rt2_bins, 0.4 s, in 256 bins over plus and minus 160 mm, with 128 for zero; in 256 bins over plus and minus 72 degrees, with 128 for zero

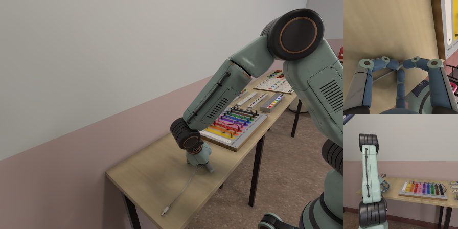R 377 119 6, 9 -52 -85, -78 -56 27, 13, tips 0 -14 132, 12 7 133, -13 7 132. Base. Camera 53 584 495, 66 -62 -42, -72 -69 -9

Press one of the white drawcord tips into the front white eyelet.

0 128 128 128 128 128 128 255 128 128 128 123 125 128 127 128 128 128 128 128
